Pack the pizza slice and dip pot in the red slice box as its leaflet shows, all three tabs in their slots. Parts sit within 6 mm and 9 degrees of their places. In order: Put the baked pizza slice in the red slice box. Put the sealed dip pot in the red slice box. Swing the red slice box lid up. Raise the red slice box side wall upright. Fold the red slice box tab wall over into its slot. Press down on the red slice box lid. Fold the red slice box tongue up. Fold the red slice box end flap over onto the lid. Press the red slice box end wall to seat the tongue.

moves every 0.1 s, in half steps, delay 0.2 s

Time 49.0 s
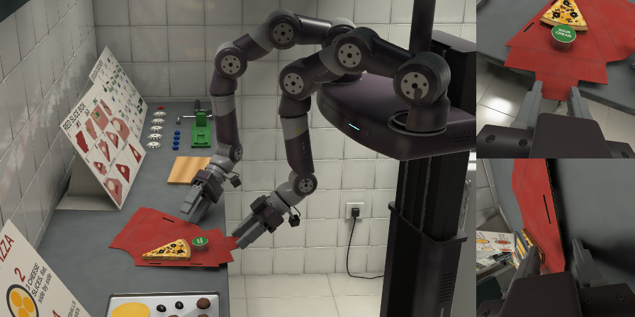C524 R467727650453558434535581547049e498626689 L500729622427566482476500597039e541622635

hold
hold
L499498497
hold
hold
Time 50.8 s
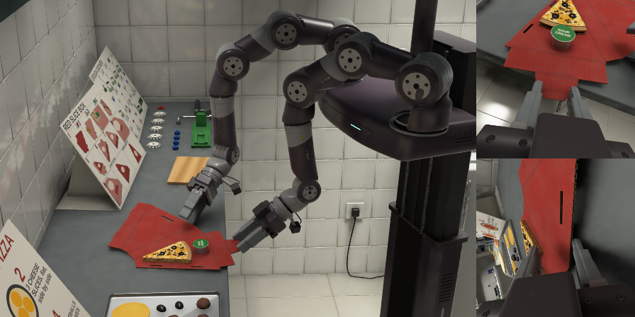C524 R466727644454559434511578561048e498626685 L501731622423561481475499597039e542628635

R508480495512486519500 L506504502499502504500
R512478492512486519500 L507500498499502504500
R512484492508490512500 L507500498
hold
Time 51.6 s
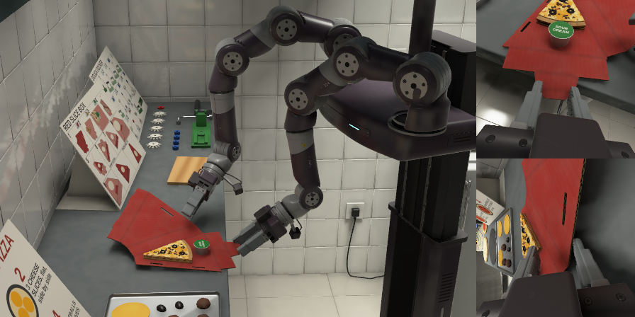C524 R466723643453558434488570570050e498622683 L501734622420557480475499597039e544633637

R496514505487514484500
R493516506484518481500
R493514506486516482500
R496510505490512486500 L501500498500500500517
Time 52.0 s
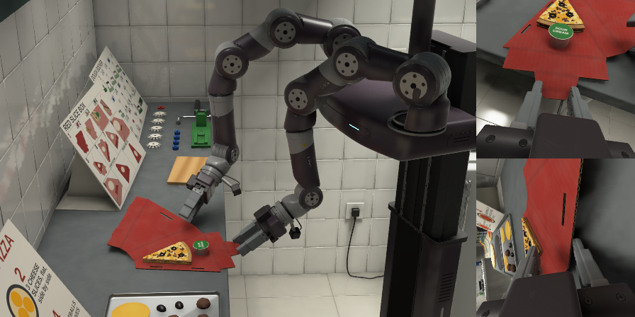C524 R465726644453558433500576565050e498624684 L501734622420557480476500597039e544633637

R499510502497508492500
L501500498
hold
L501494498501500498506
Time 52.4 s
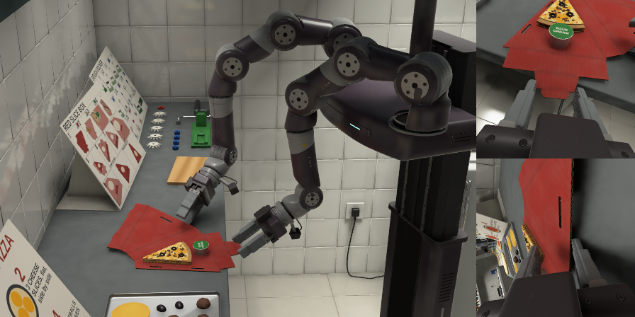C524 R464727645453557433512579560047e498626685 L501734622420557480476500597056e544633636

L498474499501502492500
L493456497503502486512
L466456487504504478500
L438468477504504472508
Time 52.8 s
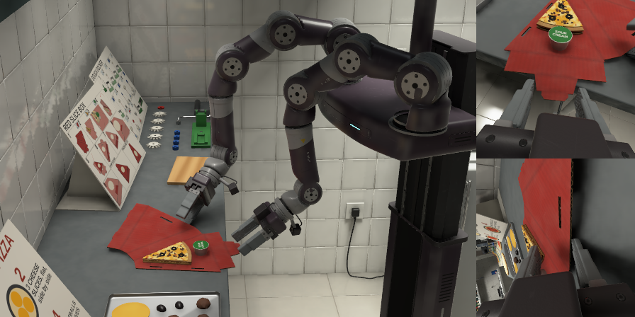C524 R464727645453557433512579560047e498626685 L501730622422560481477500597073e543629636

L426484470506504466500
L427496468507506464504
L433510468508506462500
L442520472507506464500
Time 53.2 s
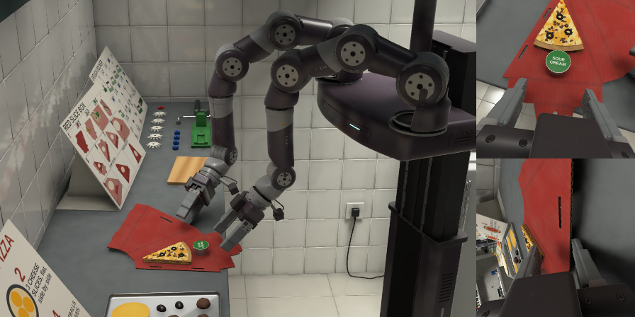C524 R464727645453558433512579560047e498626685 L490725618434574485479501598082e534614625

L464522482504504478500
L483520494504502491500
L496520499
L498516499
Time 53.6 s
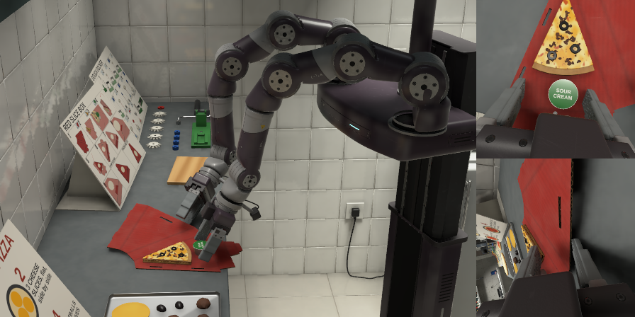C524 R464727645453558433512579560047e498626685 L477730612453588491484501599086e528613613

L500510500
hold
L500504500498500499500
hold
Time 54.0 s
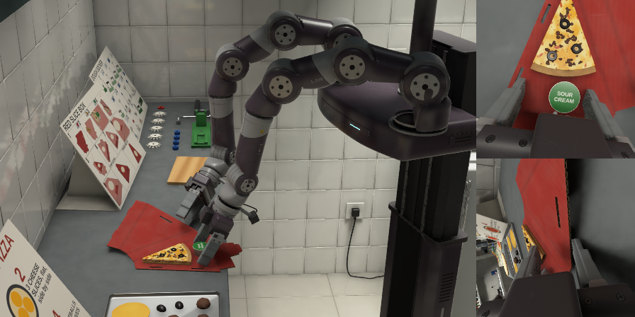C524 R464727645453558433512579560047e498626685 L477732612453588492484500599085e528617612

hold
R498506493502494501500 L503504499
R496504488502490501500
R493506485502492501500
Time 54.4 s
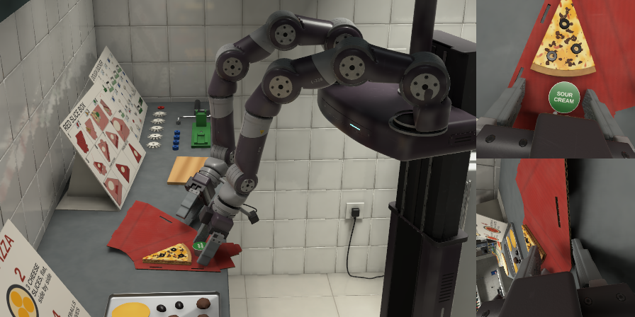C524 R464727645453558433512579560048e498626685 L477732612453588492484500599085e527617613

R490506481502494505500
R491502479504492512500
R493496478508488518500
R499490480511484521500
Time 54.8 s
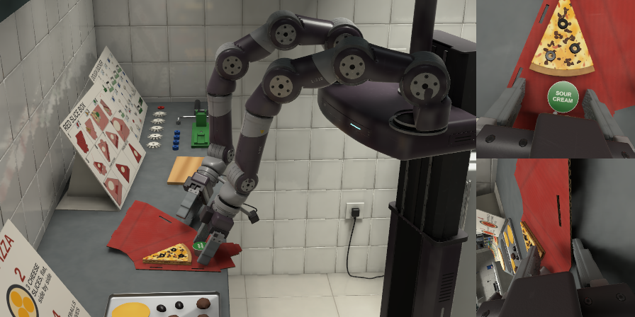C524 R464727644456559432508578562050e497626685 L477732612453588492484501599085e527617613

R506482483512480524497
R516474487514478525500
R522474487513478527493
R527480485504478534500
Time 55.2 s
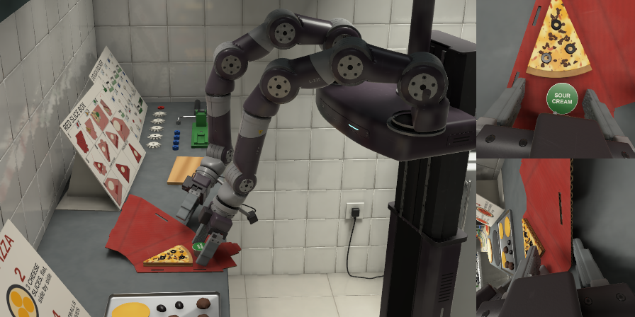C524 R463725641456558432489572569048e498624683 L476732612453588492483500599085e527616612

R534490483495478536493
R539500483502478535500
R537504482515482534494
R535512481528486528500
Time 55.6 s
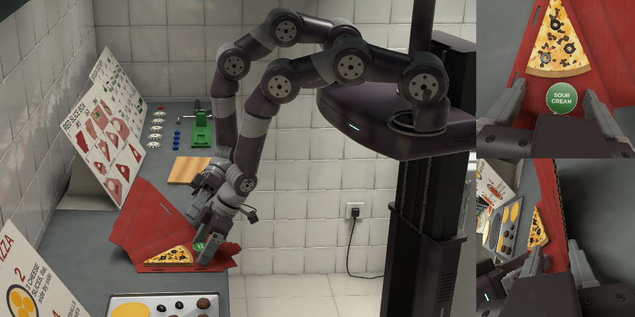C524 R469722638454549426462564567037e499625683 L476732612453588492484500599085e527616613

R531518482536492522493
R525522484541496522500
R524526488543496523494 L503504499
R521530491543496523500
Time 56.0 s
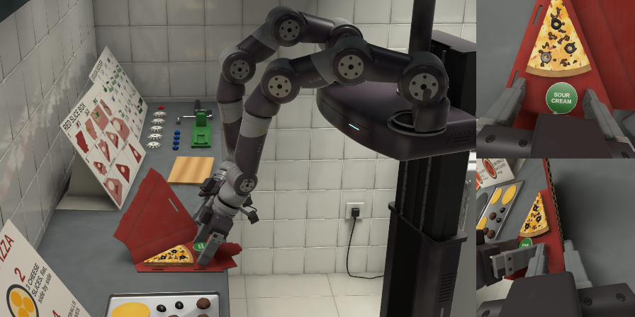C524 R474725635449555434446539574026e502625676 L476732612453588492484500599085e528616612

R519530494538498523500
R514518497525500514500
R509508499511500504500
hold
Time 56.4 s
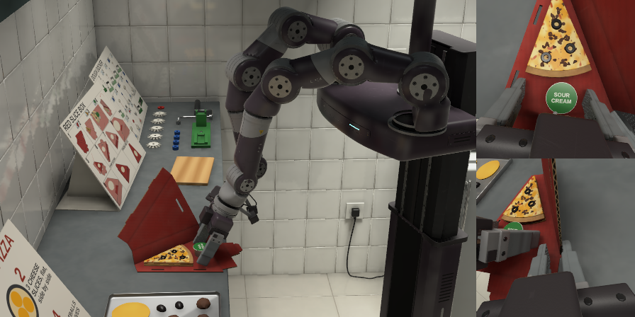C524 R477730634440561449440508580021e507627664 L476732612454588492484500599085e528616613

hold
R505500498
hold
R503500497502498501493
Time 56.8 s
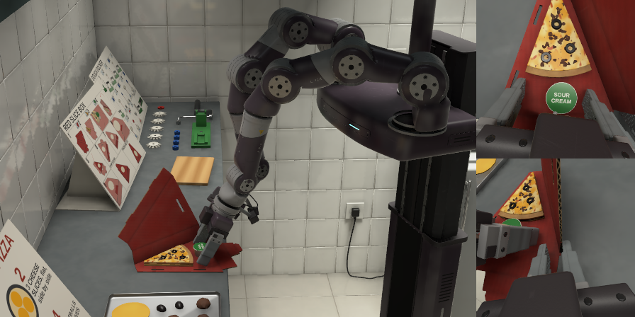C524 R478731634439562451441506580021e508627662 L476732612454588492484500599085e528616612

R500500494507492505500
R497500492510488508494
R495500496
R496498499502496501490
